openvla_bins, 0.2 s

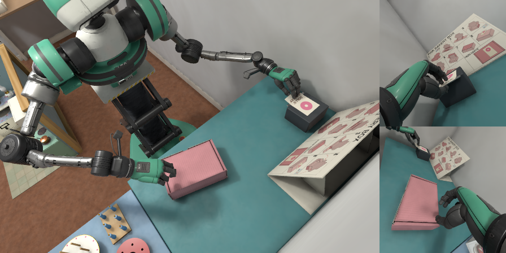R -87 163 807, 34 45 82, 94 -17 -30, 30, tips 15 24 124, 23 69 125, 6 69 125, -10 40 66, -21 39 60. L 433 -132 984, 55 81 18, -28 -2 96, 9, tips 15 -34 124, 24 -60 125, 6 -57 125, -10 -40 66, -22 -39 60. Camera 1633, -17 -55 -82

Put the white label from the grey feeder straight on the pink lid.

128 128 128 128 128 128 80 128 128 128 128 128 128 128 128 128 128 128 128 128 128 128 128 128 128 128 128 128 4 128 125 128 128 130 128 128 131 128 128 128 128 128 128 128
